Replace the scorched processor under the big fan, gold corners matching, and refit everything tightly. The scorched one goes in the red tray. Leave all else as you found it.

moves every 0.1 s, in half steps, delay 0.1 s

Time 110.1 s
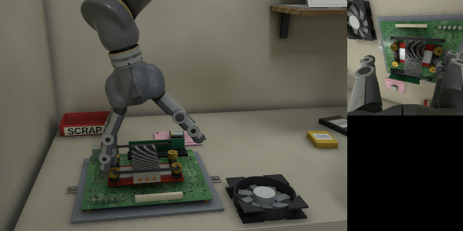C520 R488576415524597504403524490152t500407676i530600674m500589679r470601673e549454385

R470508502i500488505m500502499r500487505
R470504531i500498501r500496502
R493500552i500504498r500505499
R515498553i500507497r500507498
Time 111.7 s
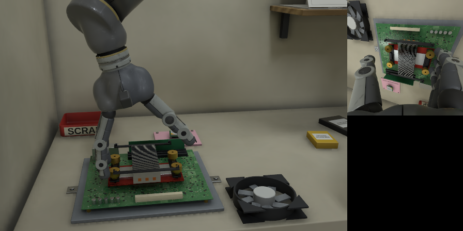C520 R483577415525597504404526487152t500407676i530583680m500590678r470583681e545459385

Rr500506498
hold
R501500504r500501499
R510500525
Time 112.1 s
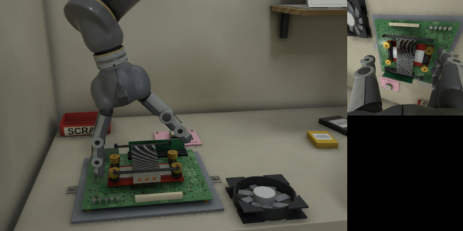C520 R482577417525597503404526487152t500407676i530590678m500591678r470590679e545460386

R522498538
R533498518
R535500487
R528500473
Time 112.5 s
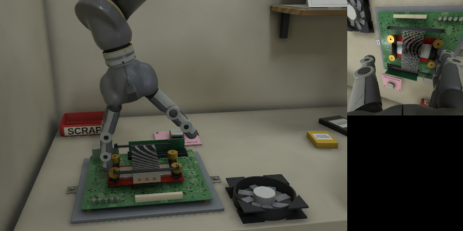C520 R486577422525597503404525487152t500407676i530591678m500594677r470590678e547457388

R522500465m500493503r500496502
R514500458i500492503m500490504r500491504
R508500453i500488505m500490504r500487506
R495504455i500484507m500497502r500483508
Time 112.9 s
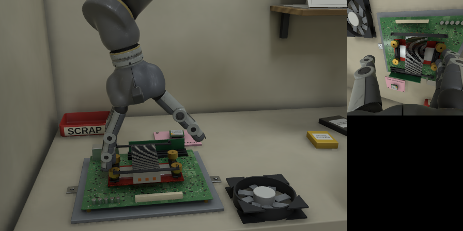C520 R488576418524597504403524491152t500407676i530601673m500592677r470602673e549454386

R479508473i500484506m500501500r500483507
R468508503i500490504r500488505
R472506532i500499501m500501500r500498501e475534513
R493500552i500505499r500505498
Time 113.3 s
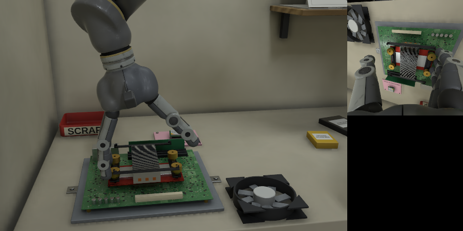C520 R484577413525597504404525488152t500407676i530585680m500590679r470584681e547457385

R516498550i500506498r500506497
R530498518r500505498
R536500485m500499500
R529500472
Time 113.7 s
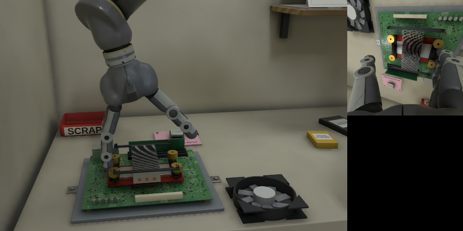C520 R486577422525597503404525487152t500407676i530590679m500594677r470590678e546457388

R522500465m500492502
R514498458i500492503m500489503r500492503
R508498453i500488505m500490504r500487506
R495502455i500484507m500497502r500482508
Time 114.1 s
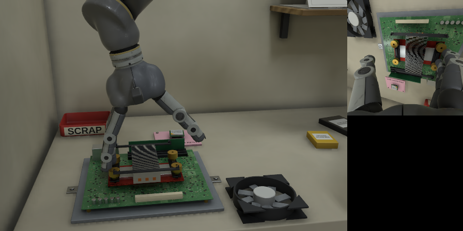C520 R488576418524597504403524491152t500407676i530602673m500591677r470603672e549454385

R479506473i500484507m500502500r500482507
R470508502i500489504r500487505
R470506531i500498501r500497501
R490500551i500504499r500505499
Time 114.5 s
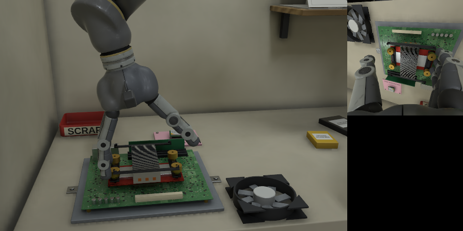C520 R485577413525597504404525488152t500407676i530585680m500590678r470584680e547457384

R516498550i500506498r500507498
R533498519r500505498
R536500485
R528500473
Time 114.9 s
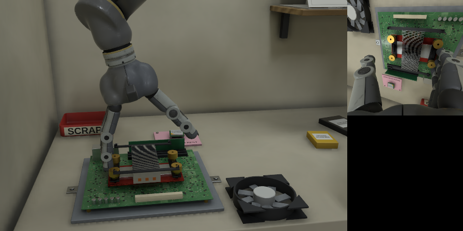C520 R485577422525597503404526487152t500407676i530589679m500592677r470589679e547457388

R522500465m500493503
R516498457i500492503m500491504r500492503
R508498453i500488505m500490504r500487506
R495502455i500484507m500497502r500482508
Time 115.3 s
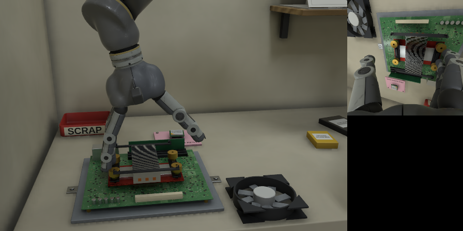C520 R488576418524597504403525491152t500407676i530602673m500592677r470603672e549454386

R479506473i500484507m500501500r500482508
R470506502i500489504r500487505
R472504532i500499501r500498501
R491500553i500504498r500505498
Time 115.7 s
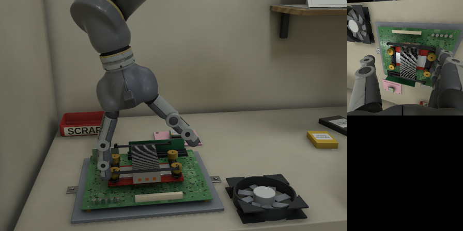C520 R484576413525597504404525488152t500407676i530585680m500591678r470585680e547457384

R514500551i500506498r500507498e502500516
R531498520r500505498
R536498485
R529498472
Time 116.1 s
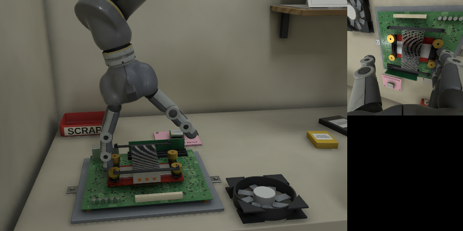C520 R486577422525597503404525487152t500407676i530590678m500594677r470590679e546457388

R522500465m500493503
R516498457i500492504m500490504r500491504
R508498453i500487506m500491504r500486506
R493502456i500483507m500497501r500482508
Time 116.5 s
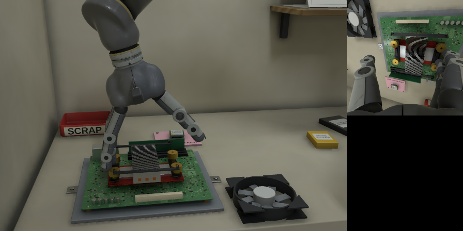C520 R488576418524597504403525491152t500407676i530602673m500591678r470603672e549454385

R480506475i500483506m500501499r500482507
R470508502i500488504r500487505
R470504531i500498501m500501499r500497501
R490500551i500505499m500501500r500505499
